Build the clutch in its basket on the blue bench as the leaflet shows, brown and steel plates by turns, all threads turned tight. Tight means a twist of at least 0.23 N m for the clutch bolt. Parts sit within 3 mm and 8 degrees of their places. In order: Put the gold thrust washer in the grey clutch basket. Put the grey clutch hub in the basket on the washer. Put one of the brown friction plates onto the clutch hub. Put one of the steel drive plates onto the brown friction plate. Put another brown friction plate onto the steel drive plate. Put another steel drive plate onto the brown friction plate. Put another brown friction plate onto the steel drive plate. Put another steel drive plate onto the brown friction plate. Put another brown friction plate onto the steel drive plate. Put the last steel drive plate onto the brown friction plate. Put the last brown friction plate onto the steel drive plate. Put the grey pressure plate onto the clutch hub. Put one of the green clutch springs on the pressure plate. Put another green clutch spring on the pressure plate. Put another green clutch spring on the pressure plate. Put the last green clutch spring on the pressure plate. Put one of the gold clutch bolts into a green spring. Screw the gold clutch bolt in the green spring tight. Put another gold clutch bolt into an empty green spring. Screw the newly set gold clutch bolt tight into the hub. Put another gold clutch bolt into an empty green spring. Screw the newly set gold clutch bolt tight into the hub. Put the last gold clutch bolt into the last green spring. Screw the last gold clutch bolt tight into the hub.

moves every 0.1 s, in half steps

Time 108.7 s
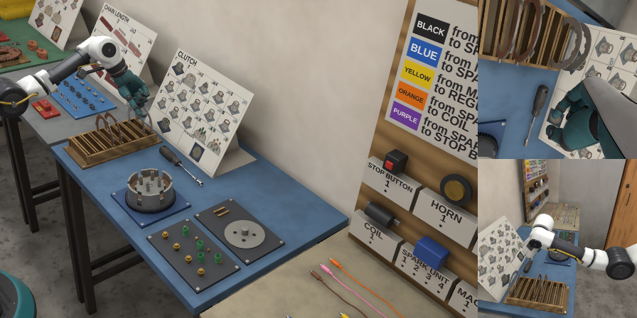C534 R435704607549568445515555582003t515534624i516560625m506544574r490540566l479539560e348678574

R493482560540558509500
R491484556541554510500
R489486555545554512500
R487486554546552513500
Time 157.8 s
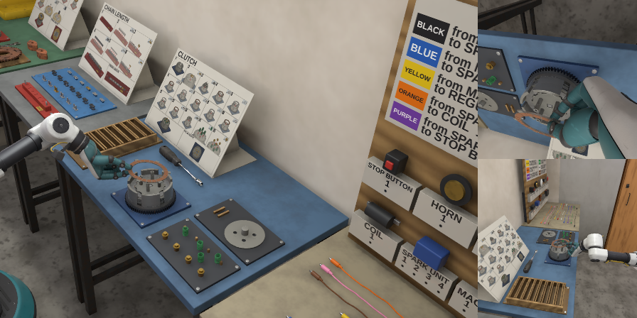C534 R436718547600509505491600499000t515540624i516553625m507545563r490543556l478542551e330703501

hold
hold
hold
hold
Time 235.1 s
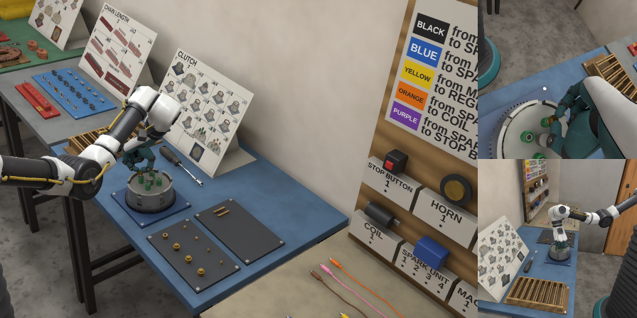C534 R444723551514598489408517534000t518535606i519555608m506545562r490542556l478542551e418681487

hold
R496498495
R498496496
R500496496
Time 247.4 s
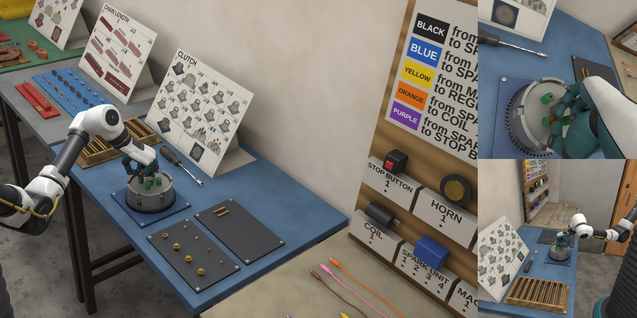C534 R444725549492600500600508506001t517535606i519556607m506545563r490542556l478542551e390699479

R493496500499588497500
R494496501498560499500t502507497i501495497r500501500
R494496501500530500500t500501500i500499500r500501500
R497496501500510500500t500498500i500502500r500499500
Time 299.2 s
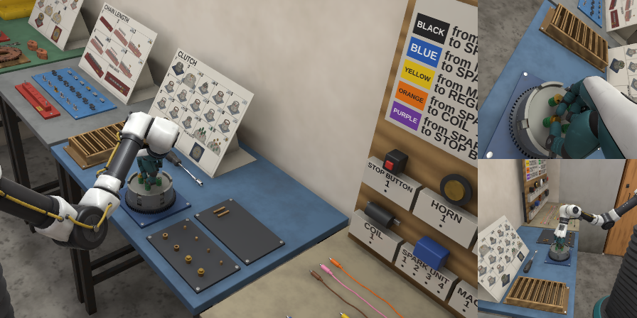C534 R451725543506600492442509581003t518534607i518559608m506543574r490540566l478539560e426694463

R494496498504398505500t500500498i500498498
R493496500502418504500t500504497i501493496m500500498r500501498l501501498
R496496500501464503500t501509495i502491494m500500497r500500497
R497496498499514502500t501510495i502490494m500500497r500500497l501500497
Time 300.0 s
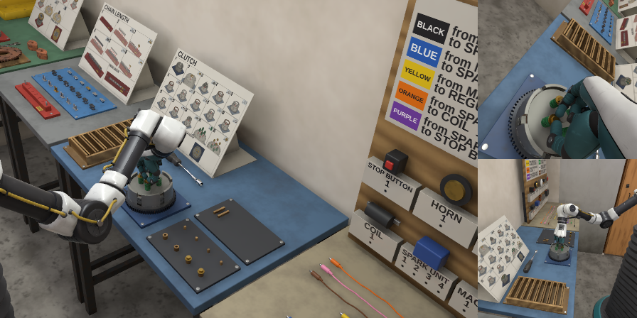C534 R451724543503600494445507583000t518535606i519556607m507543569r490540561l479540555e427694461

R498498496500616500500m500500497l500501498
R495498497500618500500m500500497r500501497l500500498
R495498497500618500500m500500497l500500498
R495498497500618500500
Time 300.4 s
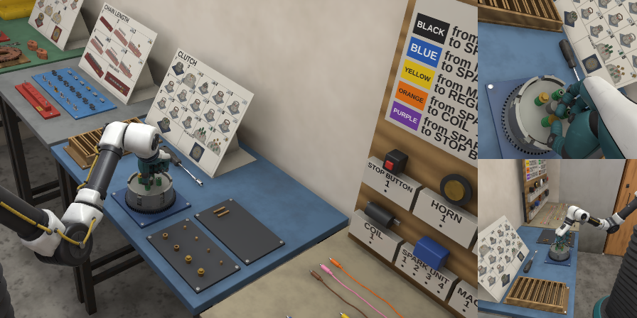C534 R451724543497600493525507597000t517535606i520556607m507543565r491541558l479540552e415703456

R495500497498618499500
R495500497498616499500m500501499r499501499l500501499
R494500498498616499500
R494498498498618499500
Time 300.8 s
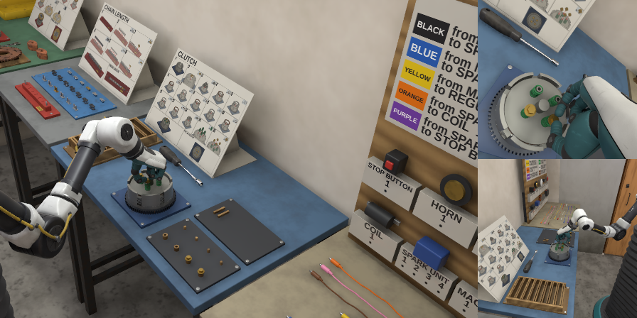C534 R451724542492600497589508546000t517535606i520556607m507544563r490541556l478541551e399705466

R491498499498618499500t502511494m500501499r500502499
R493498500498612499500
R493498500498592499500
R494498501498564499500t502508496i501493497
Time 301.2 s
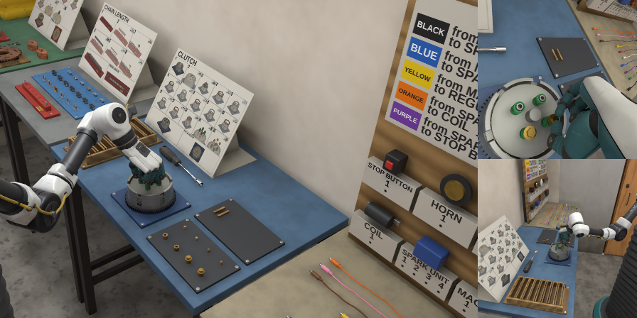C534 R450724541492600503595508471000t517535606i520556607m507545562r490543556l478541551e395698479

R496498502498502499500t500503499i500497499
R498498503500442500500t500499500i500501500r500499500
R499500502502404501500t500496501i500503500
R501498503501388498500t500495502i500503500
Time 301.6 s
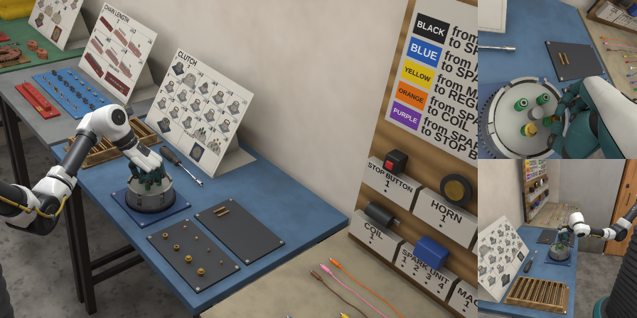C534 R450725542491600500600509498002t517535606i520558607m507545562r490542556l478541551e395701475

R502496501501382498500t500497500
R499496502503380499500i499502500m500499501r500500501l500500501
R499496502503380499500i499502500m500499503r500499502
R498496503503380499500m500499505r500500503l501498502
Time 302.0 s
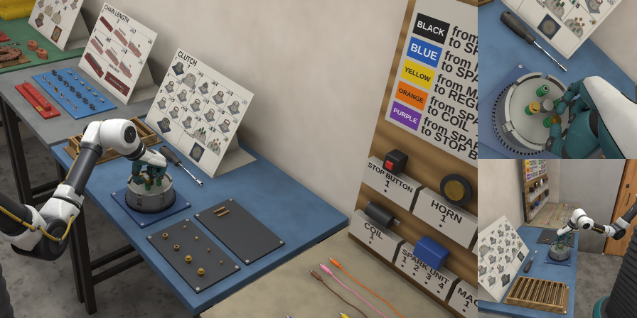C534 R451725542495600494566508575006t517532606i519560607m507544563r490542557l478541552e405705461

R496494502502380501500m500500506r500499504l501497503
R496494502502380501500m500500506l500499505
R496496502502384501500i499501500m500500506r500497504l500500504
R496496502502386501500t501505500i500496500m500500505r500499506l500500505
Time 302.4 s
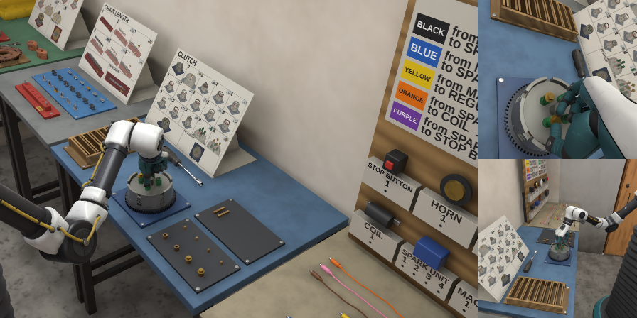C534 R451725543501600492485508599006t517532606i518561608m507544571r490540561l478539557e421699456

R496494500501386503500
R496494500501386503500t500503500i500495500
R494496501501394503500t500499499i500499499
R494496501502408501500t500503497i501495497m500500498r500501498l501501498
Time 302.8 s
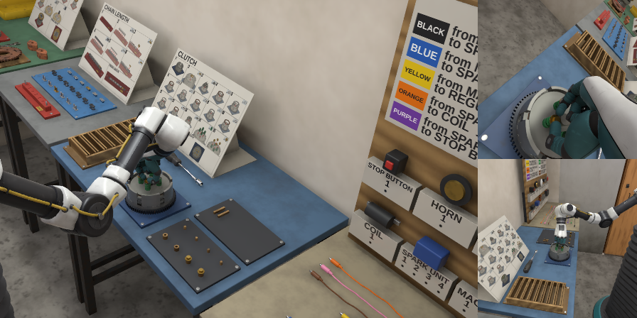C534 R450725543505600496419507558003t518534607i518559608m507544574r490540566l478539560e427689469

R496496500t500508495i502492495m500500497r500500497
R497496498500498500500t500511495i502490494m500500497r500500497l501500497
R499498494497548501500i502492496m500500497r500500497l500500497
R500498496497588501500m500500497r500500497
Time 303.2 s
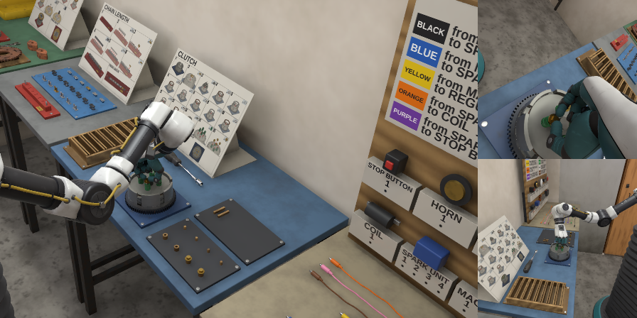C534 R450725544506600496415507552000t517535605i519556606m507544570r490540563l479539557e427688471

R499498497500608500500m500500497r500500497l500500498
R498498496500614500500t503510495m500500497r500500497l501501498
R498498496500618500500m500500497l501501498
R497498498500618500500m500500497r500501497l500501498
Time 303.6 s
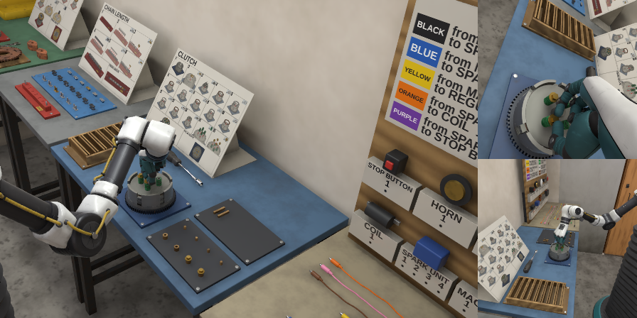C534 R451724543501600493477507597000t515536605i521556607m507544566r491540559l479540554e423698457

R495498497500618500500
R495500497500616500500t504510495m500501497l500500498
R495500497498616499500r499501499l500501498
R495500497498618499500
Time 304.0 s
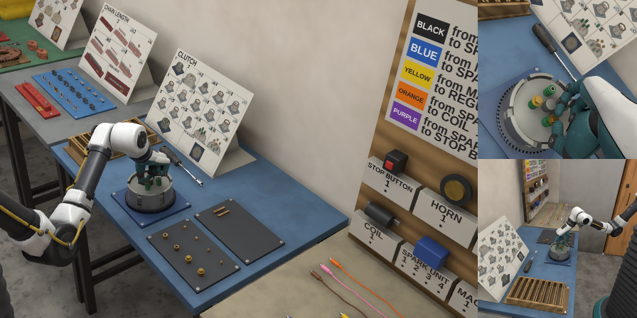C534 R451724542495600494557508582000t516536606i521556607m507545563r490541557l479541551e408705459

R494500498498618499500
R494500498498618499500t505510495r500501499
R493500500498618499500
R493500500498616499500
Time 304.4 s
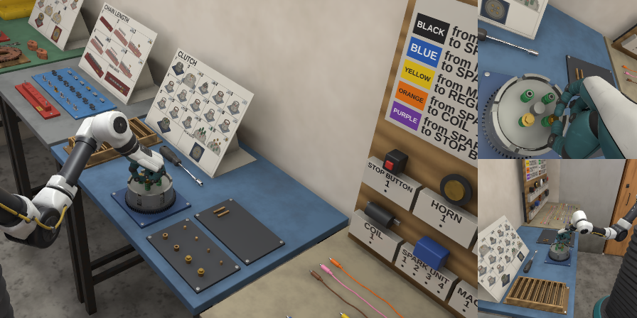C534 R451724541492600500599508512000t517536606i521556607m507545563r490542556l478542551e396702472

R494498501498600499500
R494498501498578499500t503509496r500501500
R496498502498548499500t501504498i499496498
Rt500499500i500501500r500499500
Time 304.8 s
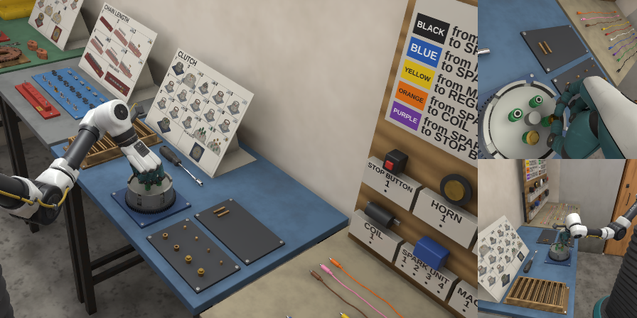C534 R450724542493600503590508457000t517536606i521556607m507545563r490543556l478542551e395696482

Rt500497501i500503500r500499500
Rt500496501
Rt500497500
Rt500499500i499503501m500499505r500498502l500499501
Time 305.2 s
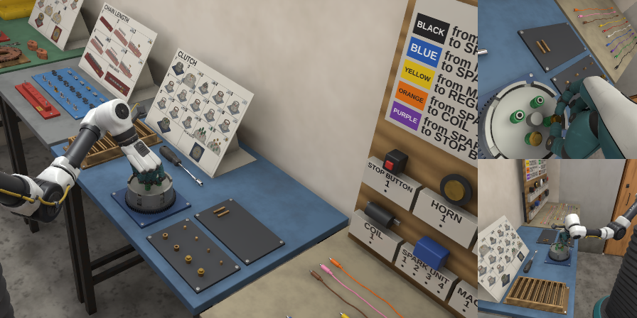C534 R450725542493600503589508455005t517532606i521559607m507545563r490542556l478542551e395695482

Ri498503501m500498507r500499506l500498505
R497496498m500498508r500500505l500499504
Rm500500506r500500503l500500504
Ri499500500m500501504r500500502l501499504
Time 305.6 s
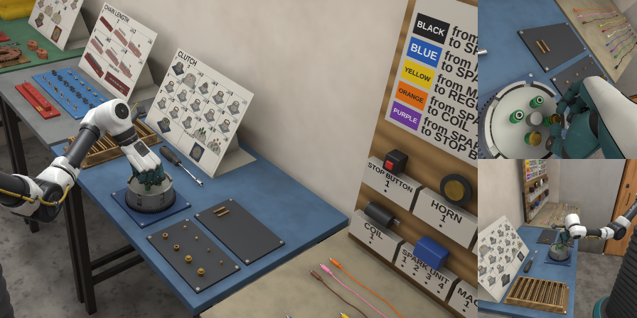C534 R450725542493600503589508455005t517532606i519562608m507543571r490541561l478540555e395695482

Rr500500502
Rr500500502l501499503
Rm499500501r500500502
R497494498r500500502l500500501
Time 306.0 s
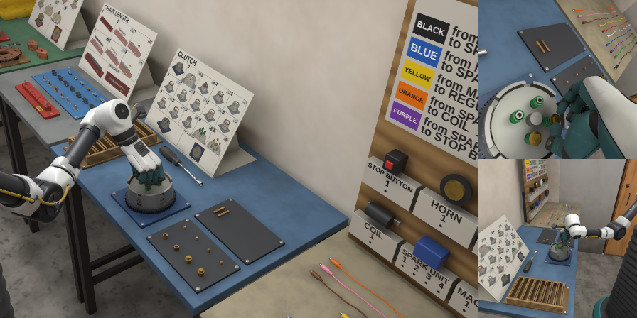C534 R450725542493600503589508455006t517532606i518562608m506544574r490541564l479539559e395695482

Rm500500501r500500502
R497496498
hold
hold
R499496497500464500500
